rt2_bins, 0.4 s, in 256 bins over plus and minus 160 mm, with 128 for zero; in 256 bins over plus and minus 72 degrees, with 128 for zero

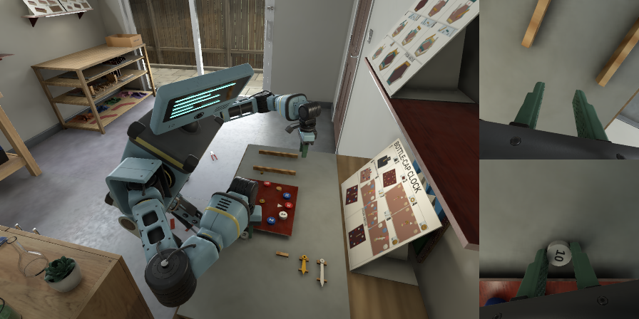R 394 -215 881, 0 -1 -100, -98 -19 1, 29. L 570 239 951, -1 0 -100, -24 97 1, 37. Base. Camera 526 -755 1606, -21 78 -59, 97 24 -3

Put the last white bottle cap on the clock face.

0 136 148 158 128 128 99 198 128 128 128 128 128 128 169 128 128 128
